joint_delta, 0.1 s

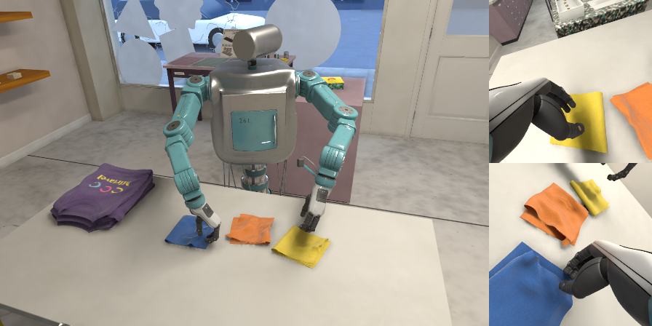R joints 81 15 -70 34 82 -73 -53, 629 -203 832, -14 -32 -94, 36 86 -35, 15, tips 15 32 124, 21 62 125, 4 62 125. L joints 86 20 -78 48 85 -62 28, 662 128 900, -31 -32 -90, -95 10 29, 34, tips 15 -22 124, 21 -71 125, 4 -71 125. Torso joints 277. Base. Camera 1570 -64 1618, -88 1 -48, 3 100 -4

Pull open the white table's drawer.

R495506509511506508499506t500496500i500503500m500503500 L500500500500500500500501t500500500i500500500m500500500 B500500500
